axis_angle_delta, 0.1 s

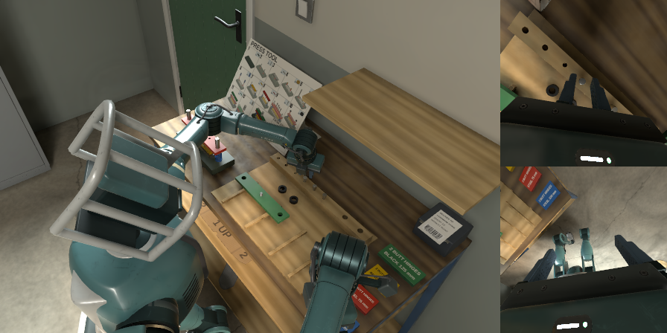R 375 -181 337, 0 0 -100, 0 -100 0, 110. L 514 421 82, 18 29 -94, 85 -53 0, 27. Base. Camera 194 -481 1055, 10 70 -71, 99 -14 0

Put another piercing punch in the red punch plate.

left position: -0.1 0.0 -1.3; rotation: -0.07 0.95 0.31 0.1
base: 0.0 0.0 0.0
